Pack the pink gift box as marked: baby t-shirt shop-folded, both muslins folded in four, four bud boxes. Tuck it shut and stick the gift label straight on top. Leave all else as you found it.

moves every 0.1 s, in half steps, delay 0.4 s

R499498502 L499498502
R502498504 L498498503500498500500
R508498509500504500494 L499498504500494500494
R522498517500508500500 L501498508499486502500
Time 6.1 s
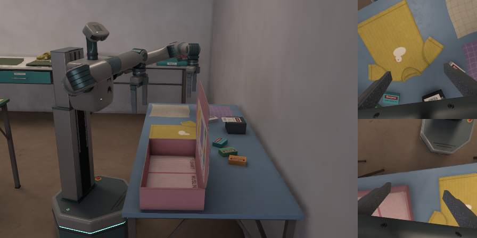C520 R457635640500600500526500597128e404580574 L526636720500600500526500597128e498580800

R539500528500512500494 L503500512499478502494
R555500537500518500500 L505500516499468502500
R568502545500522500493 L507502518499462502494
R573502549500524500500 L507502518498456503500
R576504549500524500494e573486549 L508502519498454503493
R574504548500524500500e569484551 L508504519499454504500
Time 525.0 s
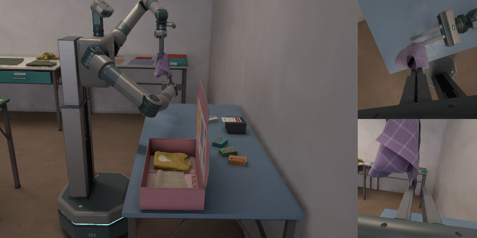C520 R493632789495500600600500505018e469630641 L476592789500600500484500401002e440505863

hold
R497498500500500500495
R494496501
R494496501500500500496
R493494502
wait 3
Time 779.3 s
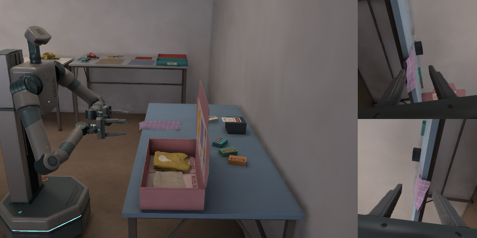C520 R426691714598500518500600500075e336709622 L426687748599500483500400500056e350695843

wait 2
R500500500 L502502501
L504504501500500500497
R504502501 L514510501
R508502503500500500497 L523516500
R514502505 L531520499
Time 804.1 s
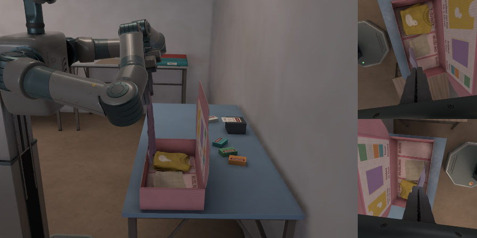C520 R475597542517597516402517504002e466569456 L477597571516597482598483496002e474557663

hold
hold
hold
hold
hold
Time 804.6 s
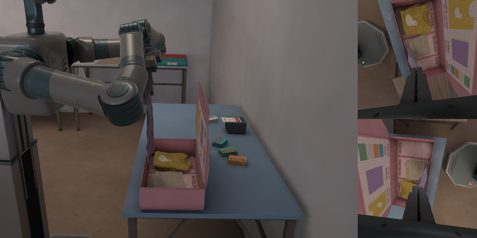C520 R476597542517597516402517504002e466569456 L477597571516597482598483496002e474557663

hold
hold
hold
hold
R499504502e498500496 L499504502
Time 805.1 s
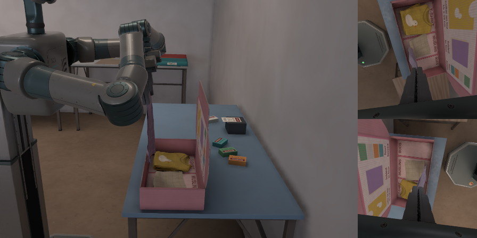C520 R475597542517597516402517504002e466569456 L477597571516597482598483496002e474557663

R500510503e496494492 L499510504
R505522506500498500500e494488488 L501522506499498502500
R507532511500496503500e492484484 L503532510500496503500
R510544513e492492481 L503546512500496503500
R511552511502496504500e493508492 L505554514500496503500
R511558511500494503500 L506560512500496503500
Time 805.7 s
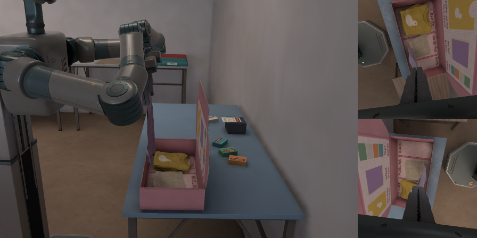C520 R476597542517597516402517504002e466568455 L477598571516597482598483496002e474557664

R508562509500494503500 L505560509500494503500
R508562506500496503500 L505560506499496504500
R505562504502498504500 L503562502
R504562501 L502562501499498504500
R503562500502500504500 L503560500
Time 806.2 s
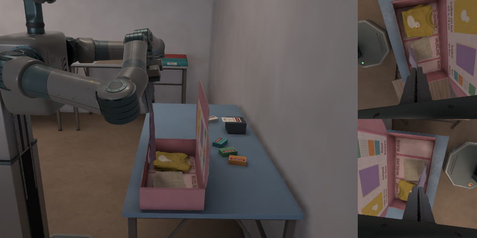C520 R478607544515597517401515501002e465568453 L478607574515597483599485499002e472564666

R508560499499500504500 L507558501500500503500
R516558499 L514556501500500503500
R529548502 L530548500500500503500
R540540501 L542540502
R550534501500500497500 L552534502500500497500
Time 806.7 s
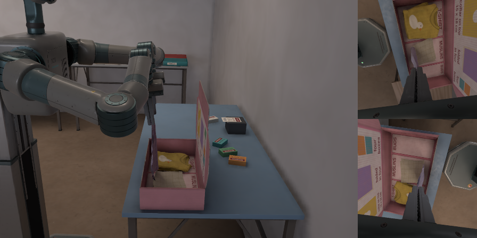C520 R480620545512598518401512499002e463577452 L479620574512598483599488501002e471573668

R553532500501500496500 L554530502
R556530500501500493500 L554532502499500494500
R554532499501500493500 L553532500501500493500
R553534500500500490500 L553534500500500490500
R553536500500500490500 L551536499500500487500
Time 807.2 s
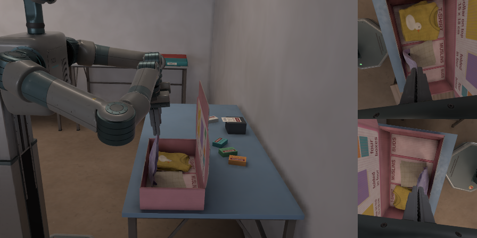C520 R486630545510598517401511499002e462583453 L486630574511598483599489501002e470579669

R550538501500500487500e495532509 L550540501500500487500
R550540501500500487500e494536511 L550540501500500487500
R547542501501500486500 L547542501500500487500
R547544501501500486500 L547544501500500487500
R544546502499500484500 L544546502499500484500
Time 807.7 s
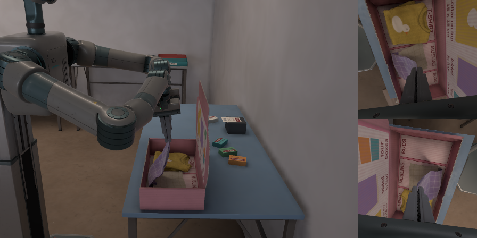C520 R498638545515597517401515499002e462587454 L498638575515597483599484501002e469583668

R543546500501500483500 L543546500501500483500
R538544499501500483500 L537544501501500483500
R531540499501500486500 L533540500499500484500
R523530500500500487500 L524528501500500487500
R514520501 L514520501
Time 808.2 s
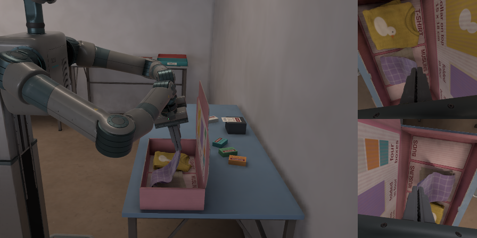C520 R508647546524596518403524499002e461593456 L508647575524596483597476501002e468588668

R507510501 L507510501
hold
hold
hold
hold
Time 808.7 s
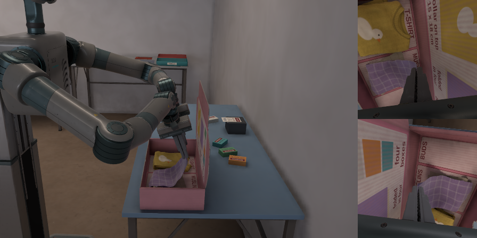C520 R515655546533593518406533499002e459598456 L515655575533593483594467501002e467593667

L497498500
R499496502 L497496500
R500494500 L500494500500500497500
R504488501500500497500 L504490501
R507484501501500496500 L507484501
R512476501499500494500 L510476500501500496500
R513472500499500494500 L513472500499500494500
R513468500499500494500 L513468500499500494500
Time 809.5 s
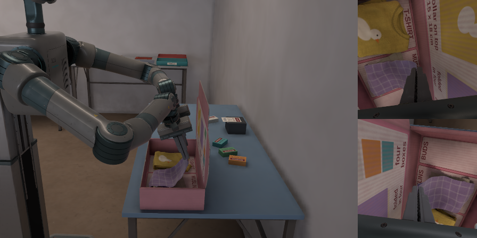C520 R516655546533593518406534499002e459598456 L515655575534593483594466501002e467593667

R510466500 L512466501
R507466501 L510466500
R507468501 L507468501
R504474501 L503472500
R503480500 L500480500
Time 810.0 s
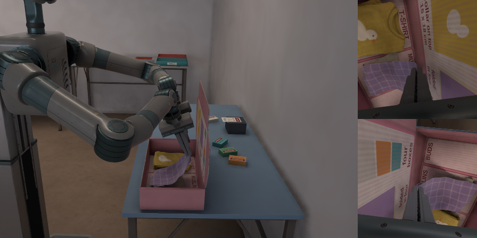C520 R518651546536592517407537499002e460596456 L518651575536592483593463501002e467591667

L500488500
R498492499
hold
hold
hold
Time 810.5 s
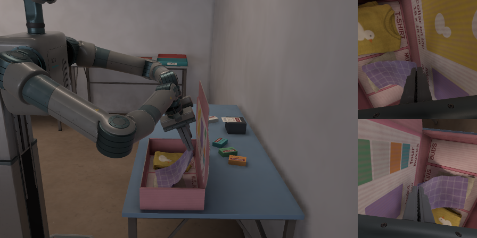C520 R520645546537591518407538499002e461593456 L519645575537591483593463501002e468588667

hold
hold
hold
hold
hold
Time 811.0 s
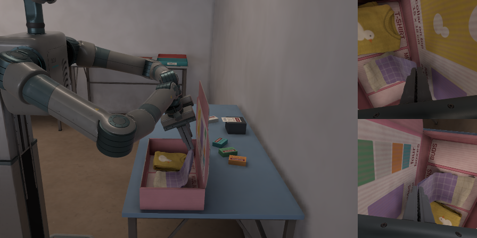C520 R520645546537591518407538499002e461593456 L520645575537591483593463501002e468588667

R497494500 L497494500
R497490500 L496488499e504488498
R496480502 L494480501
R493472502502500501500 L493472502
R493464502500500503500 L493464502500500503500
R493458502 L490458503
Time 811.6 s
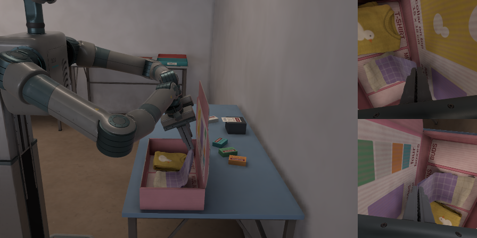C520 R520645546537591518407538499002e461593456 L520645575537591483593463501002e468588667

R490456503 L492454501
R490454503500500503500 L490454503500500503500
R489454501499500504500 L489454501499500504500
R489454501499500507500 L489454501501500506500
R486454502499500507500 L489454501499500507500
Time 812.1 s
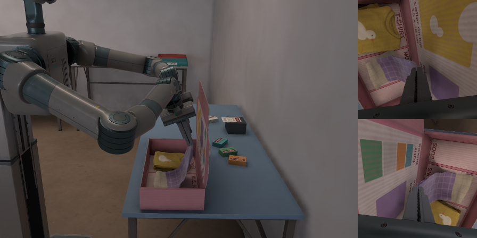C520 R519639546536592518407537499002e462590456 L519639575536592483593464501002e469584667

R486454502499500507500 L487454500501500508500
R486458502499500507500 L487458500
R489464501 L487462500501500506500
R490472500499500504500 L490472500
R493480499500500503500 L492480501
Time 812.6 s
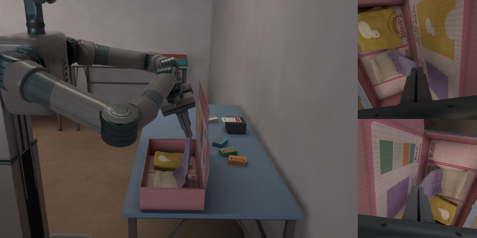C520 R518630546533593518406533499002e464585457 L517630575533593483594466501002e470578668

hold
hold
hold
hold
hold
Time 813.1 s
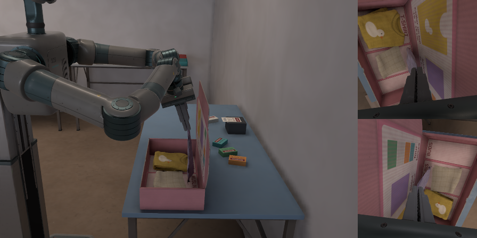C520 R516623546529594517405530499002e466581458 L515623576530594483595470501002e471574667

R497498500
hold
hold
hold
hold
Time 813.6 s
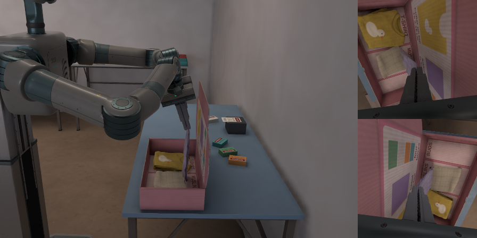C520 R516623546529594518404529499002e466580458 L515623576529594483595470501002e471574667

hold
hold
hold
hold
hold
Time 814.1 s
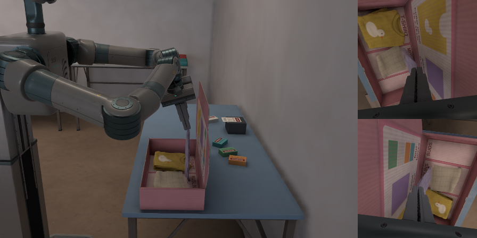C520 R516623546529594518404529499002e466580458 L515623576529594483595470501002e471574667

hold
hold
hold
hold
hold
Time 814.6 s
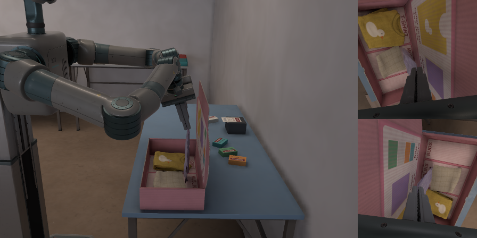C520 R516623546529594518404529499002e466580458 L515623576529594483595470501002e471574667

hold
hold
L497498500499500502500
R493500499499500502500 L494500498
R488504499500500503500 L490504497499500504500
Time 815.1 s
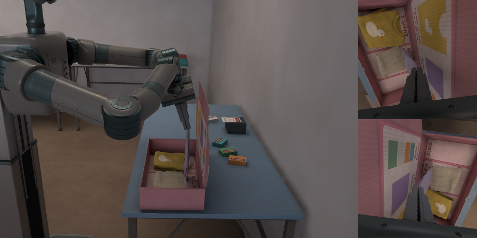C520 R516623546529594518404529499002e466580458 L515623576529594483595470501002e471574667

R481512498499500507500 L480512497501500506500
R472520496501500508500 L471518498501500508500
R464524497499500507500 L462524496501500508500
R457526497501500506500e491514488 L458526498
R453526499 L453528499
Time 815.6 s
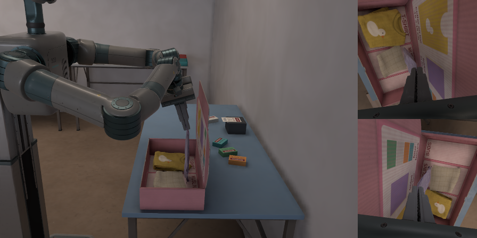C520 R515623546528594518404528499002e466580458 L514623575528594483596472501002e471574667

R452526500 L452526500
R452526500 L452526500
R452526500 L452526500
R451526498 L452526500
R452526500 L452526500
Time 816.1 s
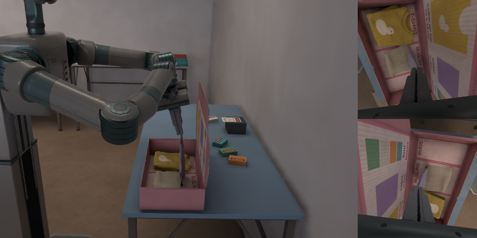C520 R507629546524595518403524499002e464583456 L507629575524596483597476501002e471578667

R453528499499500502500 L453528499500500503500
R454530500 L453530499e494518505
R454532500499500504500 L454532500499500504500
R456532498 L457532500
R456534498 L457534500499500504500
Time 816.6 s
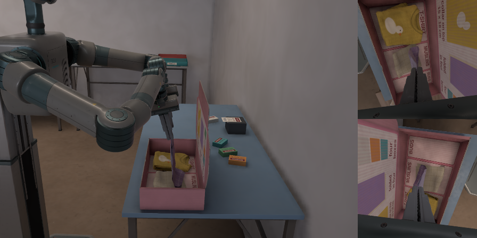C520 R498634546524595518403524499002e462587453 L497634575524596483597476501002e469582669

R457536500500500503500 L457536500
R459536501499500504500 L457536500500500503500
R462538501501500506500 L460538499500500503500
R462538501 L462538501501500506500
R463540499501500506500 L464540500
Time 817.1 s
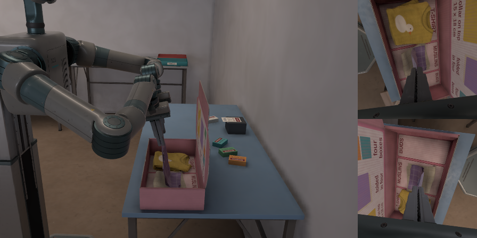C520 R489642545522596517403523499002e459592452 L489642575522596483598478501002e467586670

R464538500 L467538500501500506500
R472534501499500504500 L470534500
R479526501 L477524500
R484518501 L483518499499500502500
L490508500499500502500
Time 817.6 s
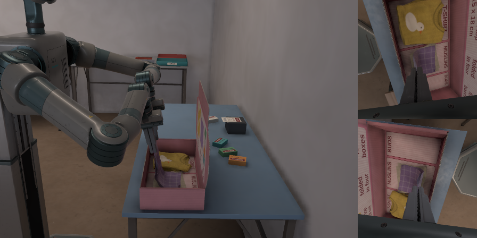C520 R481650545519597518402519499002e456598451 L481650575519597483598481501002e465592670

hold
hold
hold
hold
hold
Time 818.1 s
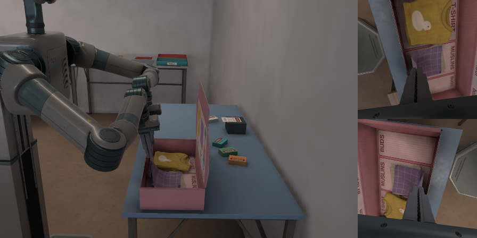C520 R478654545517597517402518499002e455601451 L478655574517597483598482501002e464596670

R500502500 L500502500
R502508501500500503500 L503508500
R504516501 L507516501500502503500
R509524502500502503500 L512524501
R514532501499502504500 L519532502501502506500
R522536502501502506500 L523538503501502506500
R526538502499502507500 L526538502499502507500
R529536502501502508500 L529538502499502507500
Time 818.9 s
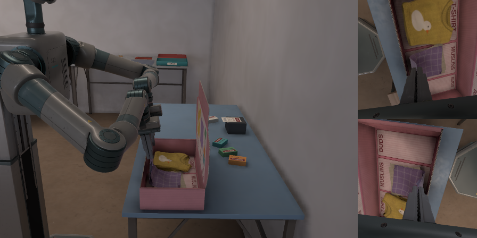C520 R479656546516597517401517499002e454602451 L478656574517597483599483501002e464596670

R530536500501504508500 L533534500498502509500
R531532499501504508500 L534534501498504509500
R531532499501504508500 L536532500498504509500
R533530500499502507500 L536532500501502508500
R534532501501502508500 L536530500501502508500
